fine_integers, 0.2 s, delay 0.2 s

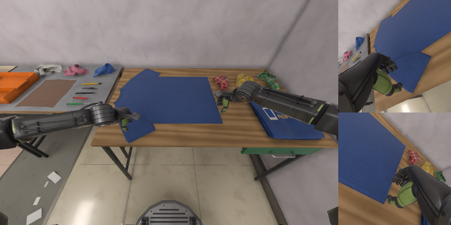R 594 -284 890, 0 0 -100, 100 -1 0, 40, tips 15 19 124, 21 74 125, 4 75 125, -12 75 122, -28 77 109. L 480 201 886, 0 1 -100, -100 0 0, 40, tips 15 -19 124, 21 -74 125, 4 -74 125, -12 -75 122, -27 -77 109. Base. Head 0 48. Camera 102 0 1399, 67 0 -75, 0 -100 0
59353,-28416,89036,-22300,-22119,-3,3994,1464,1935,12433,2097,7381,12498,407,7476,12494,-1242,7509,12182,-2760,7700,10912,47997,20131,88584,-22142,22177,86,3996,1477,-1933,12395,2097,-7424,12526,414,-7432,12519,-1243,-7468,12174,-2739,-7685,10912,0,0,0,-4,8388

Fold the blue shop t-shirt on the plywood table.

59837,-28742,83660,-22331,-22121,-46,4029,1456,1902,12436,2094,7401,12501,403,7429,12425,-1245,7496,12182,-2726,7726,10912,48008,20185,83121,-22052,22259,70,3994,1462,-1923,12385,2094,-7403,12500,411,-7408,12496,-1246,-7456,12174,-2727,-7727,10912,-6,-5,-1,19,8380
